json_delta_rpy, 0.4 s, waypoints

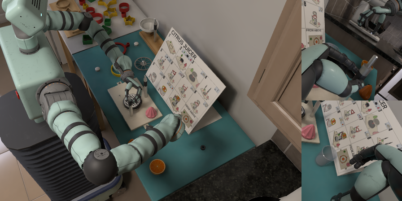R 392 -398 992, 0 1 -100, 76 65 0, 65, tips 12 0 104, 17 78 106, 4 78 105. L 328 -142 928, -68 -69 -23, -71 70 0, 12, tips 13 -26 104, 18 -51 106, 5 -51 105. Base. Camera 33 -878 1999, 28 52 -81, 88 -48 -1

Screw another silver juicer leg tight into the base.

{"right": {"position": {"x": 0.3, "y": 0.3, "z": -0.2}, "rotation": {"roll": -0.1, "pitch": 0.0, "yaw": 0.0}, "thumb": {"thumb_x": 0.1, "thumb_y": -0.3, "thumb_z": -0.1}, "middle": {"middle_x": 0.2, "middle_y": 0.7, "middle_z": 0.7}}, "left": {"position": {"x": 0.5, "y": 1.3, "z": 0.4}, "grip": 0.31, "thumb": {"thumb_x": 0.0, "thumb_y": 6.4, "thumb_z": 0.2}, "index": {"index_x": -0.2, "index_y": -6.9, "index_z": -0.8}, "middle": {"middle_x": 0.0, "middle_y": -7.0, "middle_z": -0.5}}}
